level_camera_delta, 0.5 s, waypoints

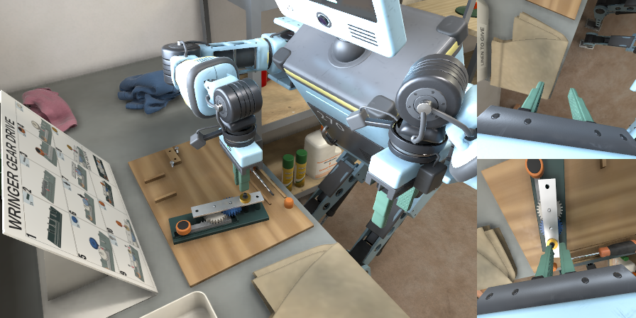R -17 563 602, 0 100 0, -43 0 90, 14. L 220 437 394, 0 100 0, 83 0 56, 48. Base. Camera 1466, -3 64 77, 100 4 0

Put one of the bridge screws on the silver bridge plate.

R377524655500488500510 L500502500500500500500 B500500500
